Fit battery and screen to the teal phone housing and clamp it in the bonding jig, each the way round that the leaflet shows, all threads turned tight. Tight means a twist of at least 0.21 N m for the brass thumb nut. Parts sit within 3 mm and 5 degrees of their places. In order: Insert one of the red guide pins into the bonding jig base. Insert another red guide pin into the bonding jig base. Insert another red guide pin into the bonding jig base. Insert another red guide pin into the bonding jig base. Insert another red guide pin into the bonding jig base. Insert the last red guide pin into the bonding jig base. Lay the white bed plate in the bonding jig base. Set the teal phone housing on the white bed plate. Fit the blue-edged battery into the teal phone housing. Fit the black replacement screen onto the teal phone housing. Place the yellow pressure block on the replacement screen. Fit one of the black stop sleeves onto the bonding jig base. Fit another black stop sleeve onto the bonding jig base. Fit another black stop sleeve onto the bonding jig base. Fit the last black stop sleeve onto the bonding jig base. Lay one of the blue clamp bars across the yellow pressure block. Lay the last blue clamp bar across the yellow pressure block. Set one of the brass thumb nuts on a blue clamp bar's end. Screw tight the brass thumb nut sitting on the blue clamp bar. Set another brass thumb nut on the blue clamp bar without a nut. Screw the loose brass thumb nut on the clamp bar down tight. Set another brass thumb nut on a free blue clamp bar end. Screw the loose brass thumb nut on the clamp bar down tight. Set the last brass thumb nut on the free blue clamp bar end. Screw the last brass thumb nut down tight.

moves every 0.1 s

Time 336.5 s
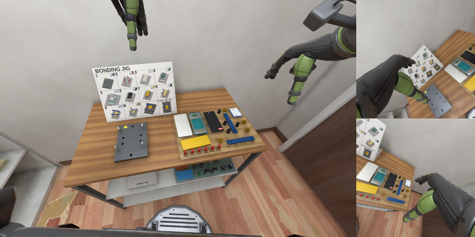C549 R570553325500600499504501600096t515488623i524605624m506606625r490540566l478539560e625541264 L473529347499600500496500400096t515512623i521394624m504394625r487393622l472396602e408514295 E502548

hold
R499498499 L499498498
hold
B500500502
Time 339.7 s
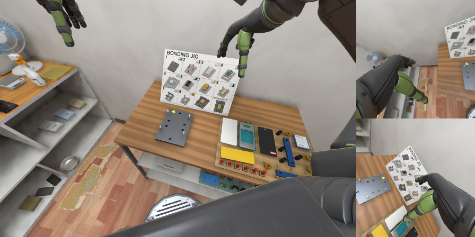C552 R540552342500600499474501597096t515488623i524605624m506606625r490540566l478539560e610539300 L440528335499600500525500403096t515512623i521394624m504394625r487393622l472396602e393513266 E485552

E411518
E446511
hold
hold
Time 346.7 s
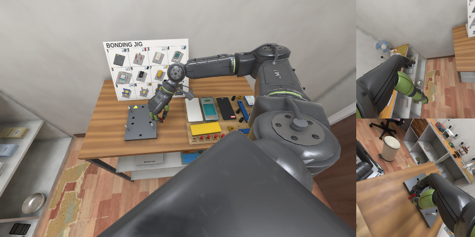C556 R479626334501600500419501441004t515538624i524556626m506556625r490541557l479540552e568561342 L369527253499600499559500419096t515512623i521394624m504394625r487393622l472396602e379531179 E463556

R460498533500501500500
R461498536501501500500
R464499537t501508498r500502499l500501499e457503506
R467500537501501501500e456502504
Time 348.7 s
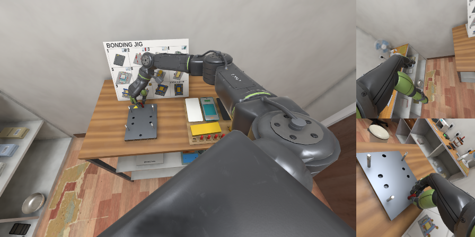C557 R452634363501600501418501443004t515538624i524556626m506556625r490543556l478542551e533569344 L369527253500600499559500419096t515512623i521394624m504394625r487393622l472396602e379531179 E463556

R501504500
R501505500
R501505499
R501505499
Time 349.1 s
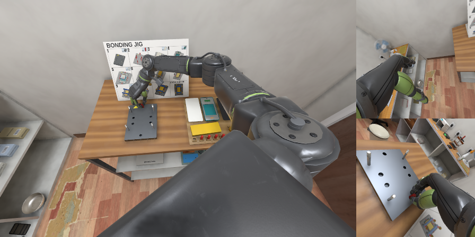C557 R452636363501600501418502443004t515538624i524556626m506556625r490543556l478542551e532570344 L369527253500600500559500419096t515512623i521394624m504394625r487393622l472396602e379531179 E463556

R501504500
hold
hold
hold
Rt500504499i500498499m500499500
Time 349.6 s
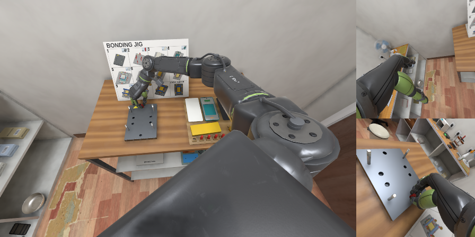C556 R452637363501600501418501443004t515537624i524556626m506556625r490543556l478542551e532571344 L369527253500600500559500419096t515512623i521394624m504394625r487393622l472396602e379531179 E463556

Rt500499500i500501500m500501500
Rt500498500i500503500m500503500
Rt500496500i500505500m500505500
Rt500492500i500508500m500508500r500498502l500499502
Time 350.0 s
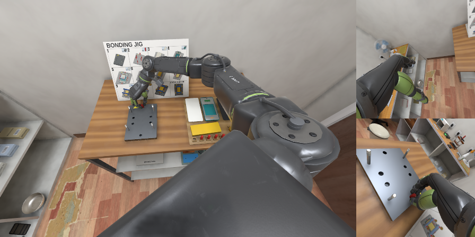C557 R452638363501600501418502443011t515534625i524560625m506560625r490543556l478542551e532571344 L369527253500600499559500419096t515512623i521394624m504394625r487393622l472396602e379531179 E463556

Rm500506500r500499504l500499503
Rt500496500i500504500r500498507l501498506
Rl501499503
Rr500500504
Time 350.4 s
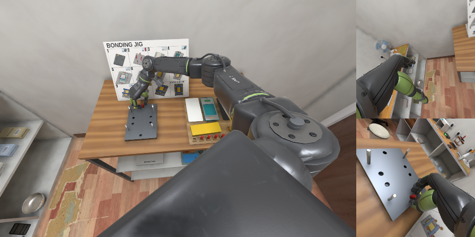C557 R452638363501600501418502443021t515529625i524565625m506565625r490541562l478540556e532571344 L369527253500600500559500419096t515512623i521394624m504394625r487393622l472396602e379531179 E463556

Rr500500502l500500502
R501492499r500500502
R502481499r500500502
R506475490500499500500r500500502l500500502
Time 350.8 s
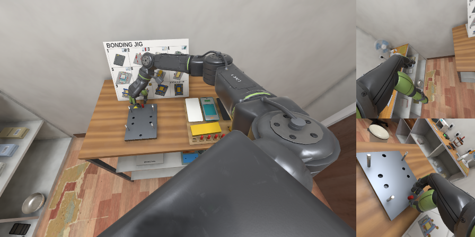C557 R452633362501600501418501443021t515529625i524565625m506565625r490541565l478540558e533569344 L369527253500600499559500419096t515512623i521394624m504394625r487393622l472396602e380531179 E463556

R512475476500498500500r500499501
R521480467500496500500r500499501e531486504
R531487465500496500500l501499501
R539493466499495500500
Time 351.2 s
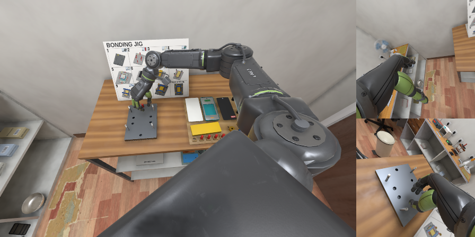C556 R462625349501600502421502439021t515529625i524565625m506565625r490540566l478539559e546563346 L369526253500600500559500419096t515512623i521394624m504394625r487393622l472396602e380531179 E463556

R543497469499495500500
R544499472499495500500
R545500474499495500500e541494490
R546500475500495500500
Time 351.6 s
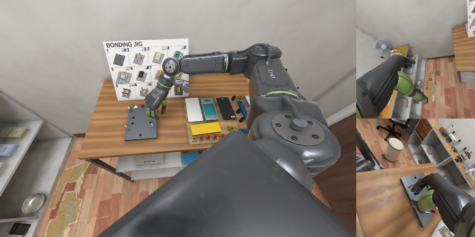C557 R481625336501600501426501433021t515529625i524565625m506565625r490540566l479539560e565562342 L369526253500600499559500419096t515512623i521394624m504394625r487393622l472396602e379531179 E463556

R547499476500494500500
R548499477499494500500
R548499478499495499500
R548500478499495499500
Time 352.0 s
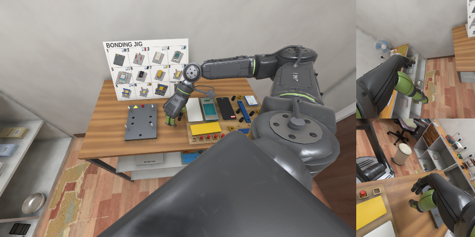C556 R501625327501600501431501427021t515529625i524565625m506565625r490540566l479539560e583559334 L369526253500600499559500419096t515512623i521394624m504394625r487393622l472396602e379531179 E463556

R548501479500495500500
R546501480500495500500
R544502482499495499500
R538505484499496499500
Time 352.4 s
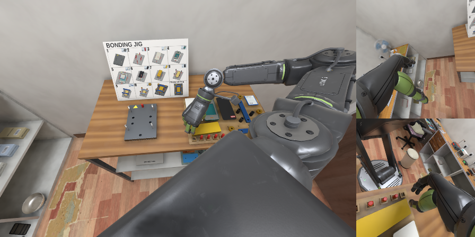C556 R518625319501600501436501423021t515529625i524565625m506565625r490540566l479539560e598554322 L369526253499600499559500419096t515512623i521394624m504394625r487393622l472396602e379531179 E463556

R531508487
R521510492500499500500
R511511496500499500500
R503508499 L500499500
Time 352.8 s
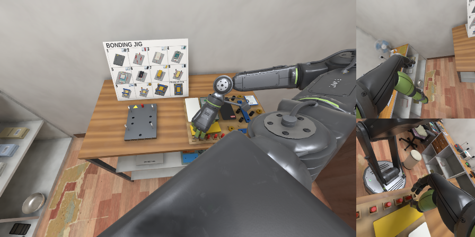C556 R528630315500600501438501421021t515529625i524565625m506565625r490540566l479539560e603551316 L369526253499600500559500419096t515512623i521394624m504394625r487393622l472396602e379531179 E463556

R500503500
hold
hold
R500501500
R500506499
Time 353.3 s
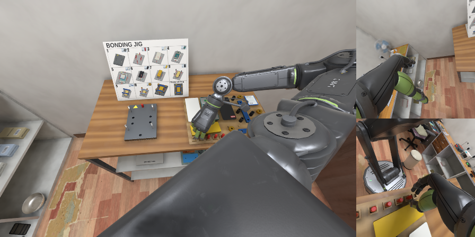C556 R528631315501600501438501421021t515529625i524565625m506565625r490540566l479539560e603552316 L369526253499600499559500419096t515512623i521394624m504394625r487393622l472396602e379531179 E463556

R500511499
R500512500
R500511500
R500506499
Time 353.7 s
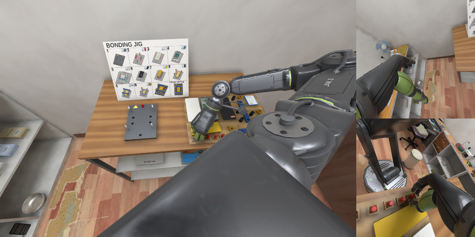C556 R528635315501600500438501421021t515529625i524565625m506565625r490540566l479539560e602553318 L369526253499600499559500419096t515512623i521394624m504394625r487393622l472396602e379531179 E463556

hold
hold
hold
Rt500506500i500495500m500496501
hold
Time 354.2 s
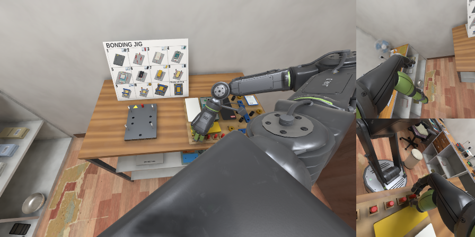C556 R528636315501600501438501421021t515529625i524565625m506565625r490540566l479539560e602553318 L369526253499600499559500419096t515512623i521394624m504394625r487393622l472396602e379531179 E463556

Ri500495500m500495500
Rt500505500i500494500m500494500
Rt500505500i500495500m500494500
Rt500505500i500494500m500495500
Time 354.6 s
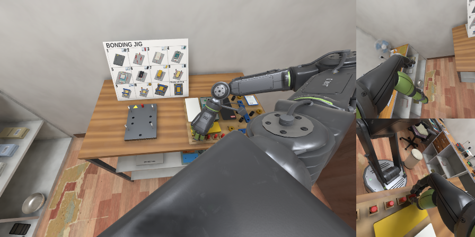C556 R528636315501600501438501421006t515536625i524557626m507558626r490540566l479539560e602553318 L369526253499600499559500419096t515512623i521394624m504394625r487393622l472396602e379531179 E463556

Rt500500499i500494500m500499500
Rt500505498i499498499m500497498
Rt501510496i498497498m499495497r500500498l500500498
Ri499499498r500500497l501500497
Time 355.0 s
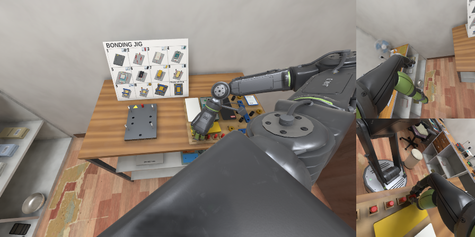C556 R528636315501600501438501421004t515536624i524555626m506556625r490540566l479539559e602553318 L369526253499600499559500419096t515512623i521394624m504394625r487393622l472396602e379531179 E463556

R500498500t501508498m500497499
R501490500i499497499r500500497l501500497
R498480500t500506499i499496499r500500497
R483478500l500500498
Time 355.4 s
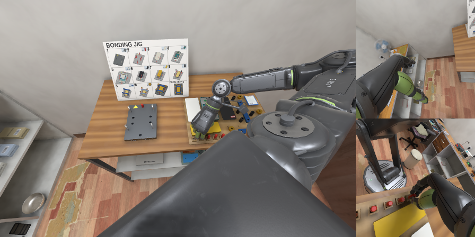C556 R527632315501600501438501421004t516537624i524556626m507556626r490540562l479539556e603552317 L369526253499600499559500419096t515512623i521394624m504394625r487393622l472396602e379531179 E463556

R466482501
R454487502r500501498l500501499
R449492503500501500500e462513534
R446496503e458511534
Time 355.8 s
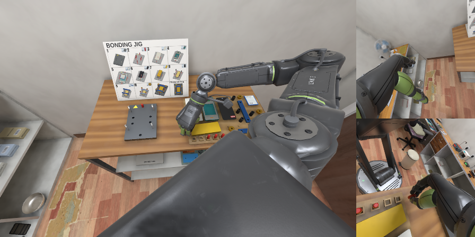C556 R512627316501600500438501421004t516537625i524556626m507556626r490540560l479540554e591557329 L369526253499600499559500419096t515512623i521394624m504394625r487393622l472396602e379531179 E463556

R447497502500501500500t499507498r500501499l500501499e454511531
R447498502500501500500t499508497m499496498e452511527
R447497502t500509497r500501498l500501498e451509523
R447497502500501501500i499496498e449507519
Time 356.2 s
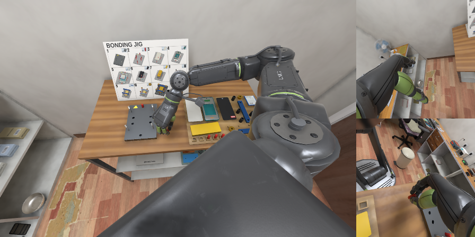C556 R486626318502600500437501422004t515538624i524556626m506556626r490541559l478541553e570562341 L369526253499600499559500419096t515512623i521394624m504394625r487393622l472396602e379531179 E463556

R448498502m500495498r499501498
R450500502501501501500l500501499
R454502502501501501500
R462504502
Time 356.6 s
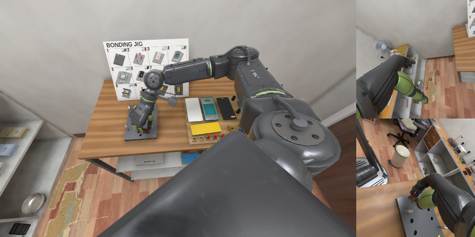C556 R464626319501600501436501423003t515538624i524556625m506556626r490542557l478542551e549565345 L369526253499600499559500419096t515512623i521394624m504394625r487393622l472396602e379531179 E463556

R470507501500501501500
R483511500
R494512500
R500507500
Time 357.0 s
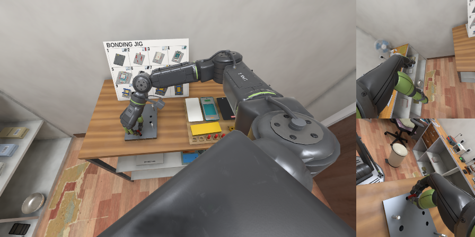C556 R455631319501600500435501424003t515538624i524556625m506556626r490542557l478542551e541568345 L369526253500600500559500419096t515512623i521394624m504394625r487393622l472396602e380531179 E463556

hold
hold
hold
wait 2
R503499500
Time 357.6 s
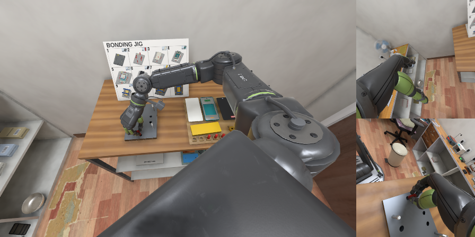C556 R455632319501600501435501424003t515538624i524556625m506556626r490542557l478542551e540569345 L369526253500600500559500419096t515512623i521394624m504394625r487393622l472396602e379531179 E463556

hold
hold
hold
R501501500
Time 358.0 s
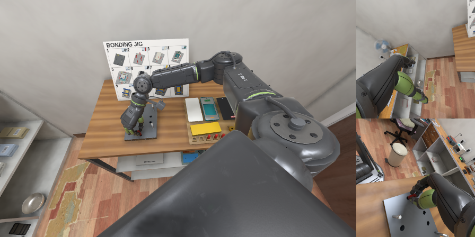C556 R455632320501600501435501424003t515538624i524556625m506556626r490542557l478542551e541568345 L369526253500600500559500419096t515512623i521394624m504394625r487393622l472396602e379531179 E463556

R501503501
R502504501
R502504500
R501504500
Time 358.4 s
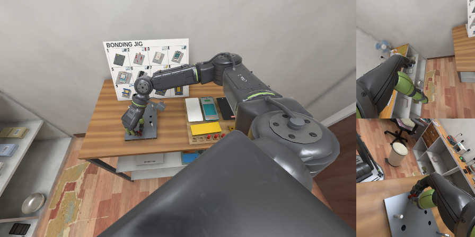C556 R456633320501600501435501424003t515538624i524556625m506556626r490542557l478542551e541569345 L369526253500600500559500419096t515512623i521394624m504394625r487393622l472396602e379531179 E463556

R501504500t499508497i499496499r500501499
R502505500
R502505500
R501505500
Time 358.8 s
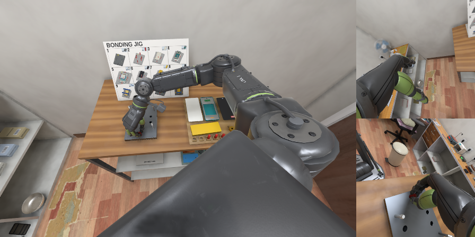C556 R456636320501600501435501424003t515538624i524556625m506556626r490543556l478542551e541571345 L369526253500600500559500419096t515512623i521394624m504394625r487393622l472396602e379531179 E463556

R501505500
R501503500e498499500
Re498496501
hold
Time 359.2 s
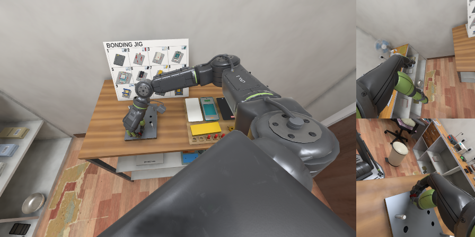C556 R456637320501600501435501424003t515538624i524556625m506556626r490543556l478542551e540571345 L369526253500600500559500419096t515512623i521394624m504394625r487393622l472396602e379531179 E463556

hold
R502500500t499507498m500496498
Rt500503499i500498499m500498499
Rt500499500i500501500m500501500
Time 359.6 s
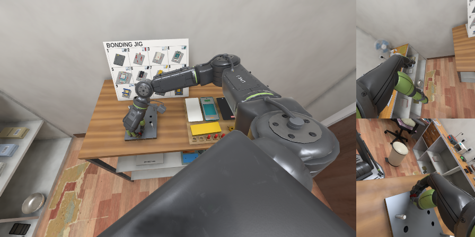C556 R456637320501600501435501424004t515537624i524556625m506556625r490543556l478542551e540570345 L369526253500600500559500419096t515512623i521394624m504394625r487393622l472396602e379531179 E463556

Rt500497500i500503500m500503500
Rt500496500i500505500m500505500
Rt500492500i500508500m500509500r500499502l500499501
Rt500494500i500507500m500507500r500500504l501498505
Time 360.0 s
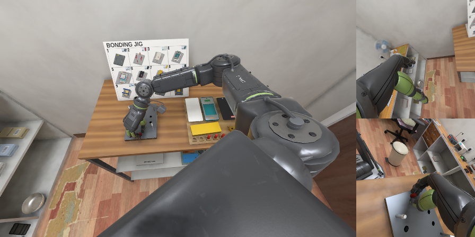C556 R456638320501600501435501424016t515531624i524562625m506563625r490542557l478542552e540570345 L369526253500600499559500419096t515512623i521394624m504394625r487393622l472396602e379531179 E463556

Rm500504500r500499504l500498503
Ri500501500r500498506l501498505
Rr500498505l501499504
Rr500499504l501499504
